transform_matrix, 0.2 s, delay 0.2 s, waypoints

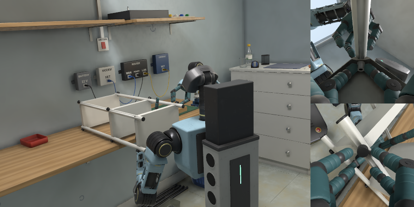R 320 -9 985, -11 67 -73, 38 71 59, 26, tips 18 -21 131, 19 21 131, -19 21 131, -19 -20 131. L 315 33 960, -20 -70 68, -19 71 68, 112, tips 19 92 115, 19 -92 115, -19 -14 131, -19 10 131. Base. Camera -992 760 1346, 87 -43 -23, -45 -89 -8
right matrix: -0.917 0.383 -0.111 0.320 0.216 0.711 0.669 -0.009 0.335 0.590 -0.735 0.985; gripper: 0.026; thumb: 0.018 -0.021 0.131; index: 0.019 0.021 0.131; middle: -0.019 0.021 0.131; ring: -0.019 -0.020 0.131
left matrix: 0.960 -0.189 -0.205 0.315 -0.010 0.712 -0.702 0.033 0.278 0.676 0.682 0.960; gripper: 0.112; thumb: 0.019 0.092 0.115; index: 0.019 -0.092 0.115; middle: -0.019 -0.014 0.131; ring: -0.019 0.010 0.131
base: 0.000 0.000 0.000

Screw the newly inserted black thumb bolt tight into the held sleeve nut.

right matrix: -0.940 0.321 -0.110 0.320 0.167 0.719 0.675 -0.008 0.296 0.616 -0.730 0.986; index: 0.019 0.020 0.131; middle: -0.019 0.020 0.131
left matrix: 0.958 -0.188 -0.216 0.314 -0.018 0.712 -0.702 0.033 0.286 0.677 0.678 0.960; thumb: 0.019 0.092 0.114; middle: -0.019 -0.003 0.127; ring: -0.019 -0.003 0.125
